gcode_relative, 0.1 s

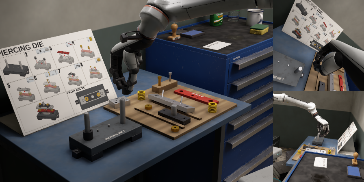R 564 343 148, 0 -1 -100, 99 13 0, 19, tips 21 48 176, 33 86 177, 9 90 178, -15 61 79, -31 60 72. Base. Camera -554 966 645, 80 -47 -38, -51 -86 -1

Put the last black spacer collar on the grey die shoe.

G91 G1 X-13.5 Y11.0 Z10.8 A0.0 B0.1 C1.5 S4.6
M100 (thumb) -1.0 0.3 0.1
